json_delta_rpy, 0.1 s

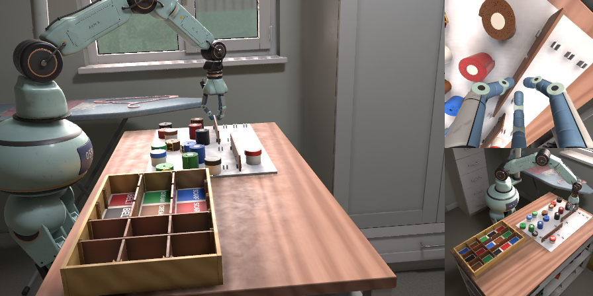R 527 318 86, 0 0 -100, 100 1 0, 19, tips 0 -18 147, 15 9 147, -15 9 146. Base. Camera 441 -1333 475, 6 95 -30, 100 -8 -4

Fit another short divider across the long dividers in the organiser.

{"arm": {"position": {"x": -0.1, "y": -0.1, "z": -6.7}, "rotation": {"roll": 0.0, "pitch": 0.0, "yaw": 0.3}}}
